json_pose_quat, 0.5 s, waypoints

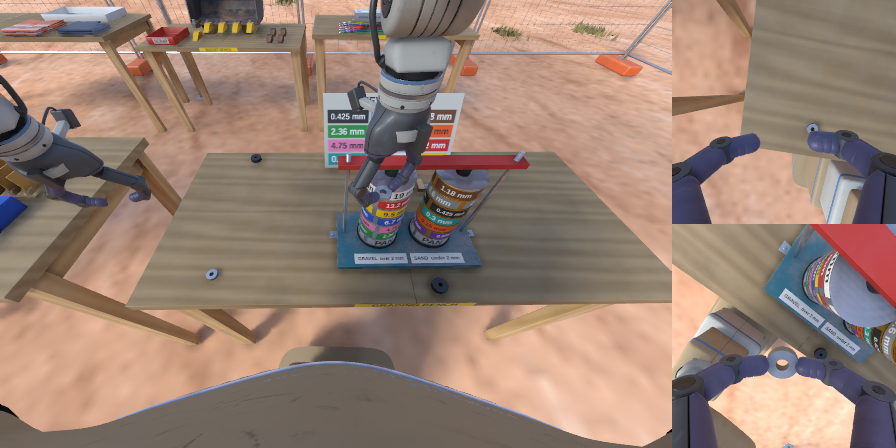R 346 -64 287, 0 -2 -100, 60 -80 1, 21, tips 0 -21 130, 0 17 131. L 367 411 235, 22 5 -98, 23 -97 0, 40, tips 0 28 130, 0 -28 130. Base. Camera 92 9 548, 60 1 -80, 2 -100 1
{"right": {"position": [0.346, -0.064, 0.287], "rotation": [0.008, 0.949, 0.315, -0.003], "gripper": 0.021, "thumb": [0.000, -0.021, 0.130], "index": [0.000, 0.017, 0.131]}, "left": {"position": [0.367, 0.411, 0.235], "rotation": [0.012, -0.987, -0.114, -0.111], "gripper": 0.040, "thumb": [0.000, 0.028, 0.130], "index": [0.000, -0.028, 0.130]}, "base": [0.000, 0.000, 0.000]}

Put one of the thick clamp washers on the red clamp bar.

{"right": {"position": [0.349, -0.067, 0.286], "rotation": [0.006, 0.949, 0.314, -0.003], "gripper": 0.007, "thumb": [0.000, -0.017, 0.129], "index": [0.000, 0.012, 0.128]}, "left": {"position": [0.371, 0.408, 0.235], "rotation": [0.015, -0.988, -0.114, -0.108], "thumb": [0.000, 0.027, 0.129]}, "base": [0.074, -0.073, -0.154]}
